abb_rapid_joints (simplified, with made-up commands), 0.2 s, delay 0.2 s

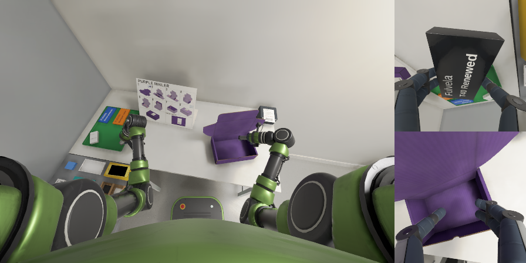R joints 28 -5 112 54 -102 77, 474 -292 153, 36 11 -93, -11 -98 -16, 54, tips 0 -36 145, 12 35 147, -12 35 147. L joints 11 5 97 -46 -104 -61, 506 408 119, 29 26 -92, -67 74 -1, 74, tips 0 45 145, 12 -46 146, -12 -46 146. Torso joints 737. Base. Head 0 60. Camera 100 0 906, 50 0 -87, 0 -100 0
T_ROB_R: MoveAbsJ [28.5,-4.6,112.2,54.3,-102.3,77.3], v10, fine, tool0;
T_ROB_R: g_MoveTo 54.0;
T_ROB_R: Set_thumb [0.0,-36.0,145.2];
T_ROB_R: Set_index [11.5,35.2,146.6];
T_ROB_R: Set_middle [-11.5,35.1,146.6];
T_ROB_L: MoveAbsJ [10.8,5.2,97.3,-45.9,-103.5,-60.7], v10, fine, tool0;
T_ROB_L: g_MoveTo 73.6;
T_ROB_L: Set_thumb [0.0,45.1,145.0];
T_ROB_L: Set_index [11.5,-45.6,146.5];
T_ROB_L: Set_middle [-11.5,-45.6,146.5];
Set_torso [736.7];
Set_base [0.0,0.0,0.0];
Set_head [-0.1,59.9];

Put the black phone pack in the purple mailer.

T_ROB_R: MoveAbsJ [28.5,-4.6,112.1,54.3,-102.3,77.2], v10, fine, tool0;
T_ROB_R: g_MoveTo 54.3;
T_ROB_R: Set_thumb [0.0,-36.2,145.2];
T_ROB_R: Set_index [11.5,35.1,146.7];
T_ROB_R: Set_middle [-11.5,35.7,146.7];
T_ROB_L: MoveAbsJ [0.6,-5.4,110.9,-44.9,-98.9,-69.7], v300, fine, tool0;
T_ROB_L: g_MoveTo 58.4;
T_ROB_L: Set_thumb [0.0,17.0,140.0];
T_ROB_L: Set_index [11.5,-20.2,143.4];
T_ROB_L: Set_middle [-11.5,-20.6,143.4];
Set_base [0.0,0.1,0.0];
